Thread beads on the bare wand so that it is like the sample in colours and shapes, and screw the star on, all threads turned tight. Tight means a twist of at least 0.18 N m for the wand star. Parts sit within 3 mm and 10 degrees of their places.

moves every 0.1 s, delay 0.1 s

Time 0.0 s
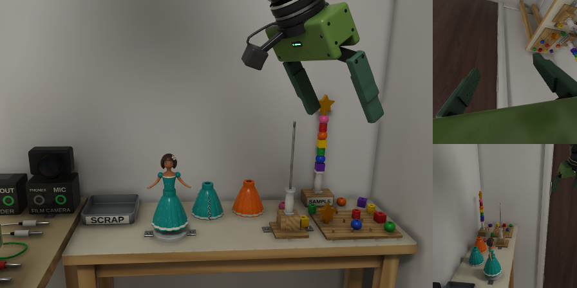C516 R542526387547586517452509587104e457373352

hold
B500499503
B500498512
B500496525
B500493538
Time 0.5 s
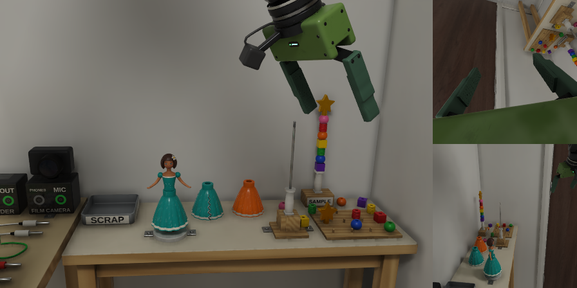C516 R541526390547586518450509586104e457373353

B500490548
B499488557
B498487566
B498486572
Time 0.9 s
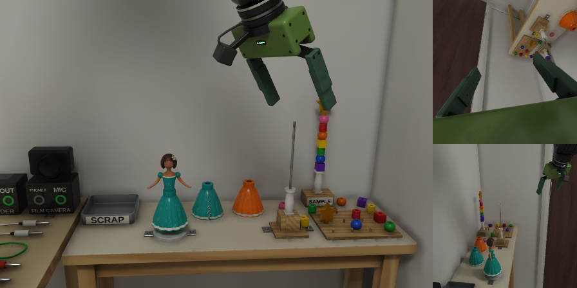C516 R526526413543586526435509576104e450373362

B497486575
B496486577
B495486577
B495486574
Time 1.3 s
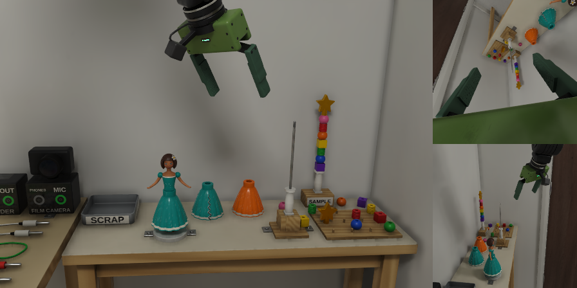C516 R501526438536586535420509559104e438373371

B494487570
B494489563
B495491555
B495493545
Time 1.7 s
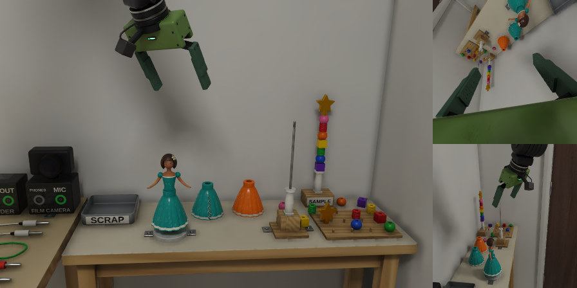C516 R476526454529586541410509543104e427373376

B496495534
B497497522
B499499509
hold
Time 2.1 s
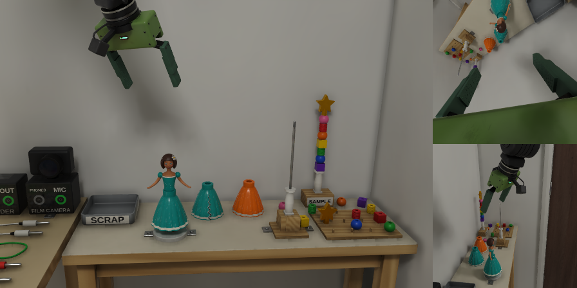C516 R464526458526586543407510536104e421373377

hold
hold
hold
hold
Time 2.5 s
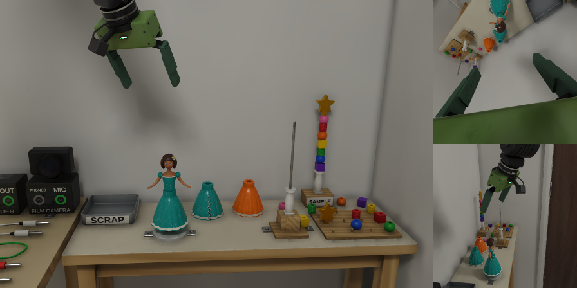C516 R465526458526586543407509536104e421373377

R500500500495485493500
R500500500491470485500
R500500500489465482500
R500500500489465482500
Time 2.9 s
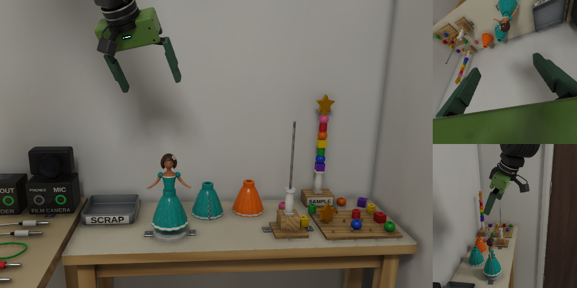C516 R465526458526586543404528502104e421373377

R500500500489463482500
R500500500489463482500
R500500500489464482500
R500500500489465483500
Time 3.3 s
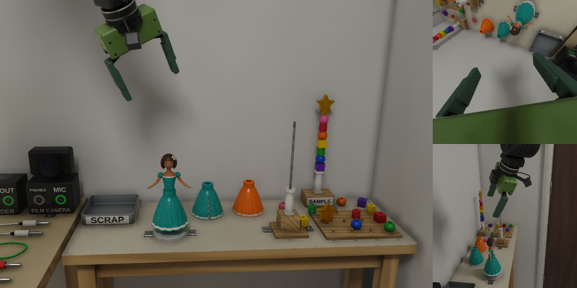C516 R465526458526586544424546454104e421373377

R500500500489465483500
R502499501489466483500
R513498506491473487500
R526498511493482492500
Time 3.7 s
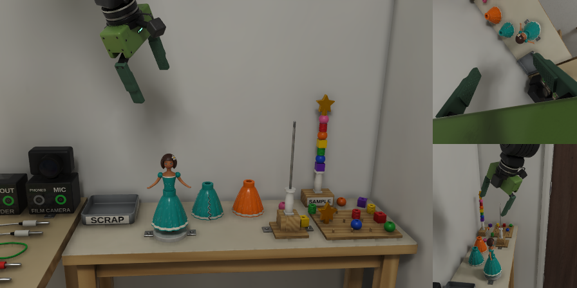C516 R467526459525587543474549417104e423373378

R535498514494485495500
R538496514494485495500
R541495512494484494500
R543495510494483494500
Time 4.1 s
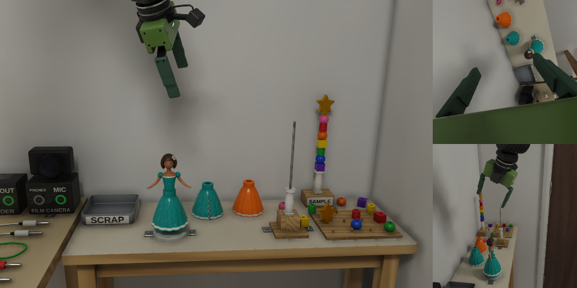C516 R483524465523588541498542409104e431376380

R543494509494483494500
R544493507495483494500
R544494505495483494500
R545494503495483494500
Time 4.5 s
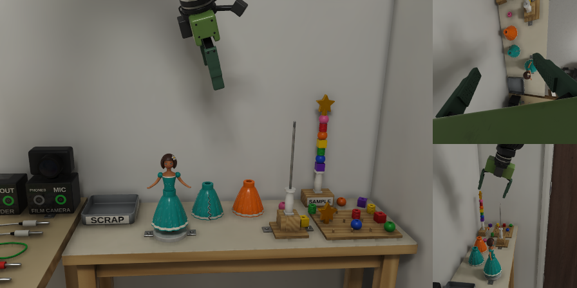C516 R502522469520590539525533409104e441380382

R545493501495483494500
R545492499495483494500
R545493497494483494500
R545492495494483495500
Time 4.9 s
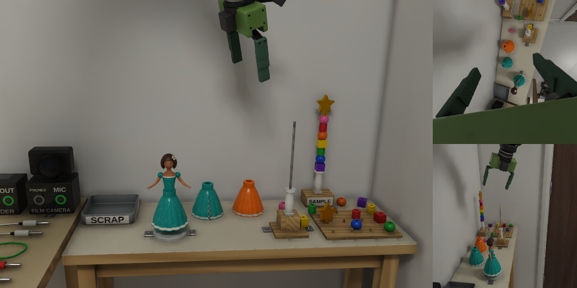C516 R521518469518591536551523417104e451384382

R545492493495483495500
R546492492496483495500
R545491489496483494500
R545491487495483494500
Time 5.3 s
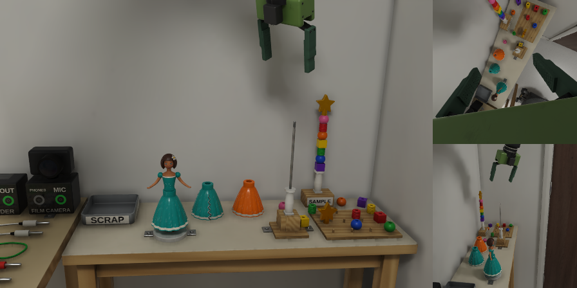C516 R541515466516593534572513432104e462388381

R545491485495483495500
R544491484495483495500
R541492483496484496500
R534492484497486496500
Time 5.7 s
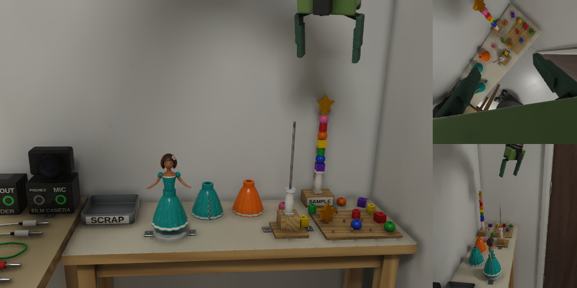C516 R560511460514594532588503452104e472393378

R521495490498492497500
R507499497499497499500
hold
hold
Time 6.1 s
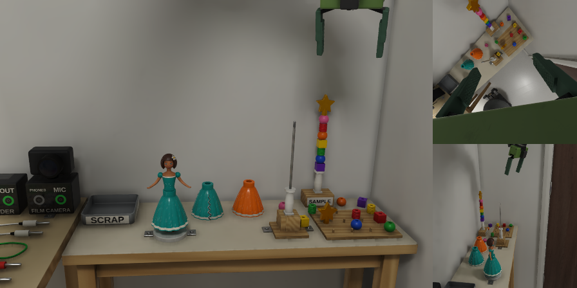C516 R565510457514594531591500459104e475394377

hold
R500501500
R500505500e500505500
R500510500e499510500
R500513500e499514500
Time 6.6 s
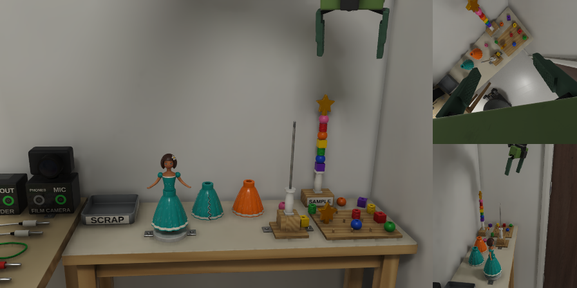C516 R565511457514594531591500459104e475396377

R500516500e499517500
R500520500e500520500
R500524500e501522501
R500526500e502522501
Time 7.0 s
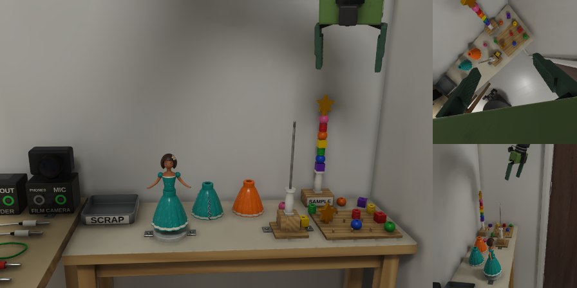C516 R565519457514594531591500459104e475404378

R500523500e501521501
R500521500e500521500
R500520500e500521500
R500521500e500521500
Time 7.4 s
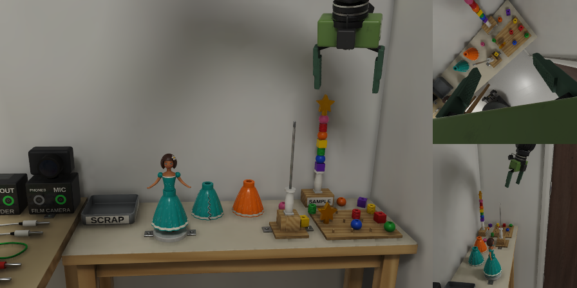C516 R565529457514594531591500459104e476414378

R500521500e500521500
R500520500e500521500
R500521500e500521500
R500520500e500521500
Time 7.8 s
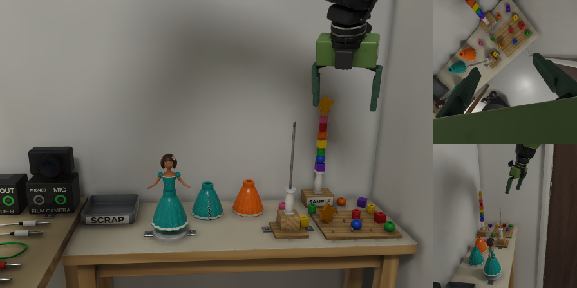C516 R565538457514594531591500459104e476423378

R500521500e500521500
R500521500e500521500
R500522500e500521500
R500521500e500521500
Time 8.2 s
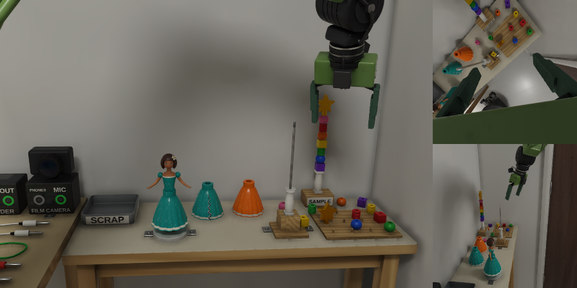C516 R565548457514594531591500459104e476432378

R500520500e499520500
R500520500e500520500
R500520500e500520500
R500520500e500520500
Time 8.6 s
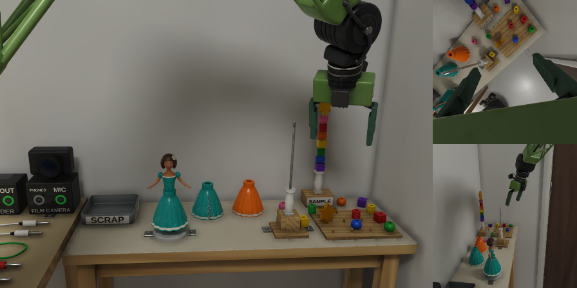C516 R565557457514594531591500459104e476441378

R500520500e500520500
R500519500e500520500
R500520500e500520500
R500520500e500520500
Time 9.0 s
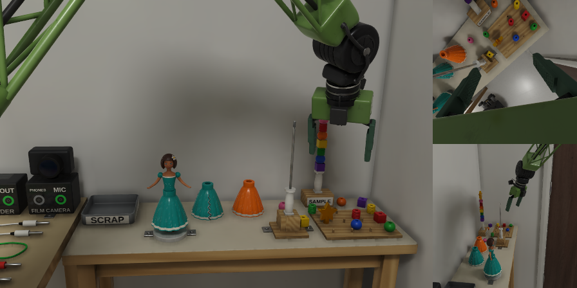C516 R565565457514594531591500459104e476449378

R500520500e500520500
R500520500e500520500
R500519500e499520500
R500520500e499520500
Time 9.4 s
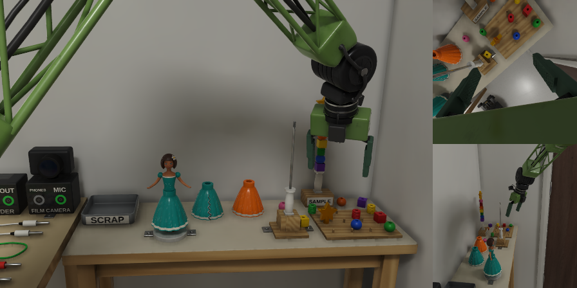C516 R565574457514594531591500459104e476458378

R500520500e500520500
R500520500e500520500
R500518500e499520499
R500516500e498520499
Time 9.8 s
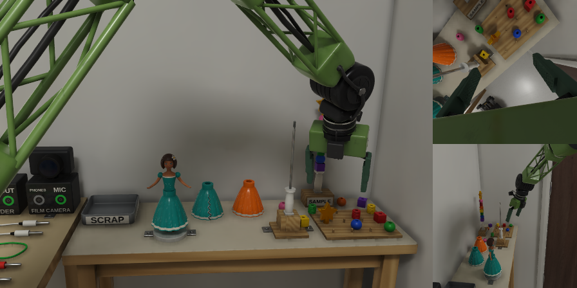C516 R565583457514594531591500459104e475467378

R500512500e498516499
R500508500e499509499
hold
hold
